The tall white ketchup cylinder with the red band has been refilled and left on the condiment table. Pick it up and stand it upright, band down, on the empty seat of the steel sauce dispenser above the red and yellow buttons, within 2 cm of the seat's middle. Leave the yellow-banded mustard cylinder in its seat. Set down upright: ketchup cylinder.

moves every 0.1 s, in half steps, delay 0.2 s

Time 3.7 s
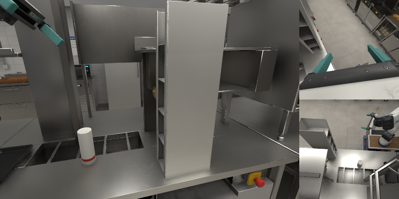C517 R440484340572558461486457411110

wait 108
R495510505502498498500
R490522512
R482536521505496497500
R474550530507494495500
R467564539509492495500
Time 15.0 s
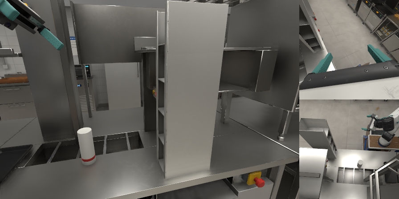C517 R438489343574557464487459409110

R463578546509490494500
R461582548511488494500
R461582548511488494500
R461582548511488494500
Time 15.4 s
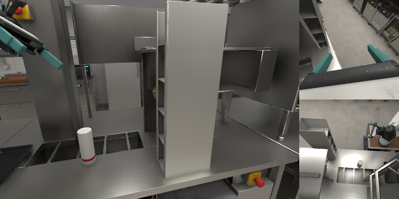C517 R431503351578556472491465407110

R461582548511488494500
R463582546511488494500
R465582547514488492500
R463582548514488492500
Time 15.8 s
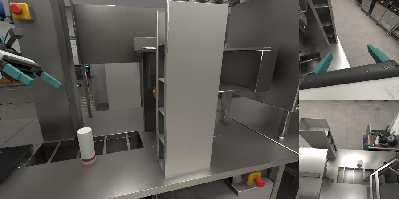C517 R421524363584553485499475403110

R465582549511488494500
R467584547511488494500
R467586547514486492500
R467584547514486492500
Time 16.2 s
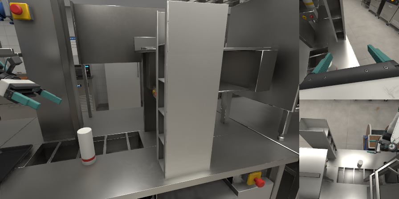C517 R413542374588548498506484402110

R467584547514488492500
R470586545512488492500
R472586544511488494500
R476586544511488496500
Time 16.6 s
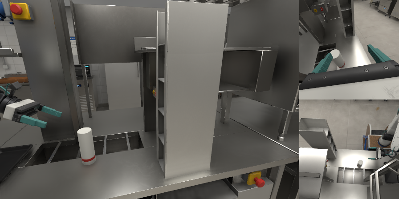C517 R407559383590542510514492401110

R478588545509490495500
R480592541507492495500
R485592538
R494584532502498500500
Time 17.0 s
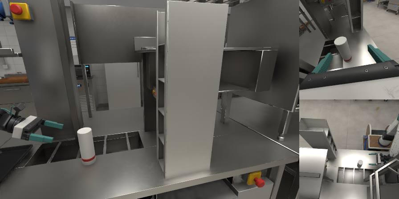C517 R401581394591536520522499402110

R502574525500498500500
R507558518
R508546512
R509530506
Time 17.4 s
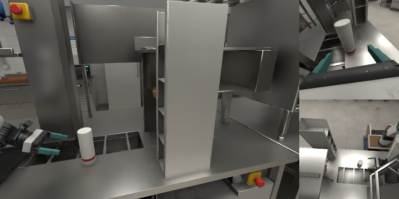C517 R401598400591536521523500403110

R508518503
hold
hold
hold
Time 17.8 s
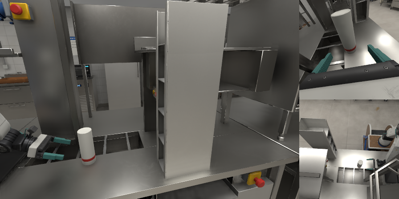C517 R402602401591536522523500403110

hold
hold
hold
hold
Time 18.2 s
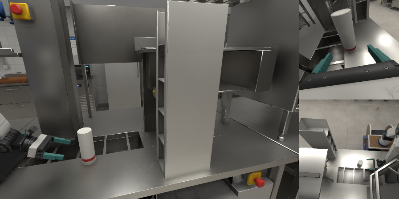C517 R402602401591536522523500403110

hold
hold
hold
hold
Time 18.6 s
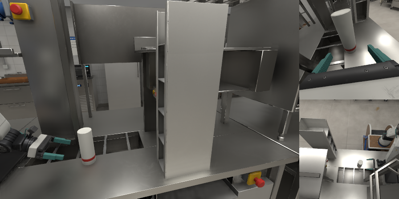C517 R402602401591536522523500403110

hold
hold
hold
hold
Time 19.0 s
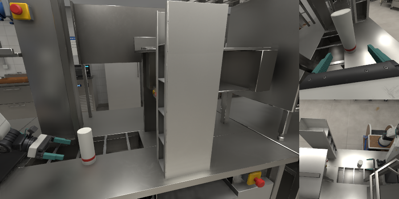C517 R402602401591536522523500403110

hold
hold
hold
hold
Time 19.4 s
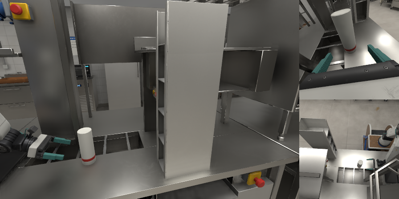C517 R402602401591536522523500403110

hold
hold
hold
hold
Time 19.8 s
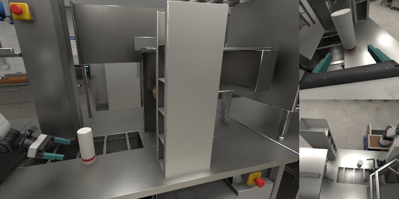C517 R402602401591536522523500403110

hold
hold
hold
hold
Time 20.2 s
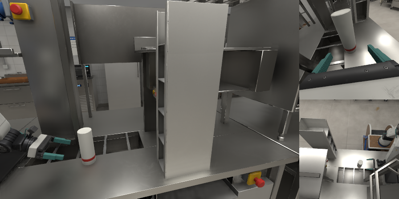C517 R402602401591536522523500403110

hold
hold
hold
hold
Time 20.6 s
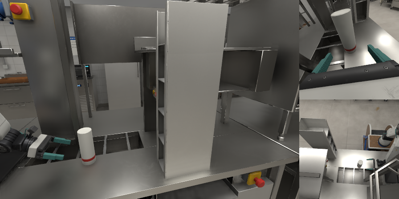C517 R402602401591536522523500403110

hold
hold
hold
hold
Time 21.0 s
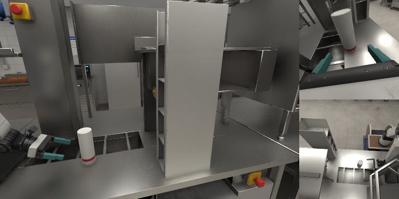C517 R402602401591536522523500403110

hold
hold
hold
hold
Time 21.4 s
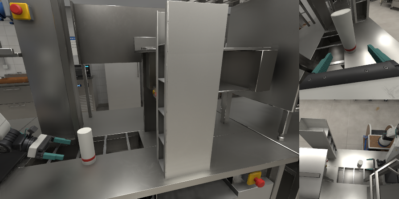C517 R402602401591536522523500403110

hold
hold
hold
hold
